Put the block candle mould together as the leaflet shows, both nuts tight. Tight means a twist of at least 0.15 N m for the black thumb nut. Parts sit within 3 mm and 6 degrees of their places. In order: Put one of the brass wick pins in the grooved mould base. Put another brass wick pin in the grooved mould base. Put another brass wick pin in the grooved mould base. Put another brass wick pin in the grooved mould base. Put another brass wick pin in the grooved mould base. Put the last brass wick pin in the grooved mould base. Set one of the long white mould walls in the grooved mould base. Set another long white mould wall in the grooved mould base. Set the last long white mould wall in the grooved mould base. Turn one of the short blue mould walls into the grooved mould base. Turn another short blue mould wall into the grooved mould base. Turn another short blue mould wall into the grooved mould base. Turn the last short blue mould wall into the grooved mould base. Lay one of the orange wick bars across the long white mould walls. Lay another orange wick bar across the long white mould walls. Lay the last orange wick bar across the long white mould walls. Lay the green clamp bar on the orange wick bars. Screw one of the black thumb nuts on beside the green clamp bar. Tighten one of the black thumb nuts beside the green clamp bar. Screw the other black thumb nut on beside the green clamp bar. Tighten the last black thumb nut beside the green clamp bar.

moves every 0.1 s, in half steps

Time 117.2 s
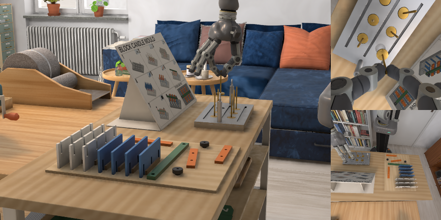C515 R549580691490599497404490476000t500488675i530594676m500510678r470596676e607463626

R502554501
R500530500
R498512499
hold
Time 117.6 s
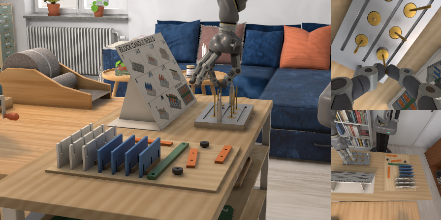C515 R549591692490599498404490476000t500488675i530594676m500510678r470596676e605465629

hold
hold
hold
R500504500497500501500
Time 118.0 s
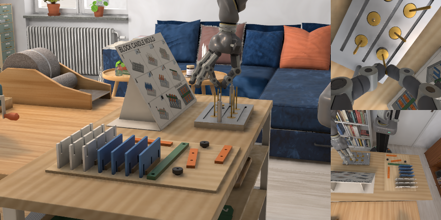C515 R549591692490599498404490476000t500488675i530594676m500510678r470596676e605465629

R502506501
R502510501
R500510500
R500510500
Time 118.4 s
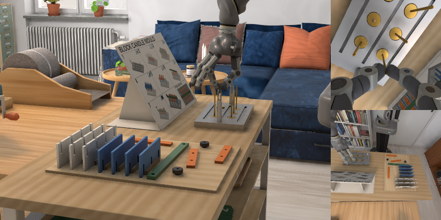C515 R549593692490599497404489476000t500488675i530594676m500510678r470596676e605466631

R500510500
hold
hold
hold
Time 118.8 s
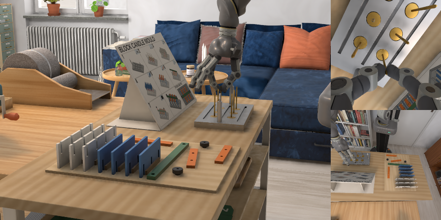C515 R549594692490599497404489476000t500488675i530594676m500510678r470596676e605466631

Rt500506498m500491497
Rt500501500m500499500
Rt500498500m500501500
Rt500497500m500502500
Rt500496499m500503499
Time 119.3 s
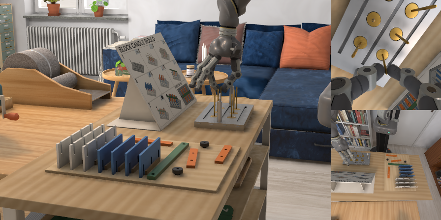C515 R549594692490599497404489476003t500486676i530594676m500512679r470596676e605466631

hold
Rt500498500i500504498m500503500r500504498
Ri500515492m500502500r500516491
R500488500i500517491r500517490
